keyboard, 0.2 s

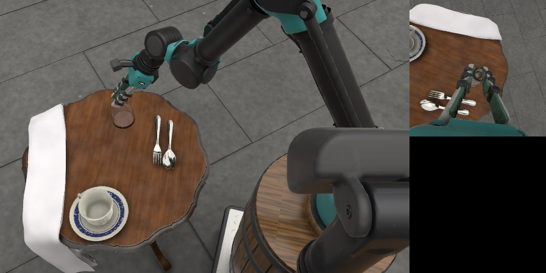R -191 1002 738, -54 84 -7, -12 0 99, 19. Camera 1699, 5 85 52, 100 -6 0

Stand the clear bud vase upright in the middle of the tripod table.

> a2 s19 x18
